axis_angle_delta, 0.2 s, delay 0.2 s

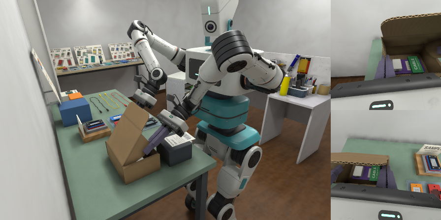R 499 -93 127, 69 -1 -73, -6 -100 -4, 2. L 497 84 103, 85 2 -53, 5 -100 5, 2. Base. Camera 740 620 519, -48 -78 -41, -84 54 -4

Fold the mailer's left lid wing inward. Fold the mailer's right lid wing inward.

right position: 0.0 0.1 -0.1; rotation: 0.33 0.91 0.24 0.5; gripper: 1.8
left position: 0.0 0.0 -0.1; rotation: 0.06 0.98 -0.20 0.3; gripper: 0.0
base: 0.0 0.0 0.0
